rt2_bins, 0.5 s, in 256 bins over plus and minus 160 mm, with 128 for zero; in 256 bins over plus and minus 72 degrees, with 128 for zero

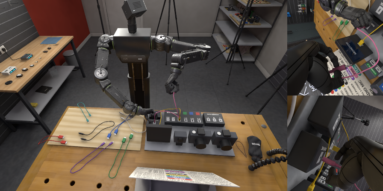R 552 193 80, 59 68 -43, -76 65 -1, 9, tips 14 24 91, 14 55 91, 5 36 62, -8 34 55, -18 33 50. L 528 298 303, 61 39 -69, -29 92 27, 1, tips 15 -27 91, 19 -43 92, 6 -38 52, -9 -36 47, -19 -35 43. Base. Camera 1220 202 925, -73 -9 -68, -9 100 -4

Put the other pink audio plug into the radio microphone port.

0 128 128 131 125 131 128 225 128 128 128 128 128 128 128 128 128 128 128 128 128 128 128 128 128 128 128 128 128 254 128 128 128 128 128 128 128 128 128 128 128 128 128 128 128 128 128 128
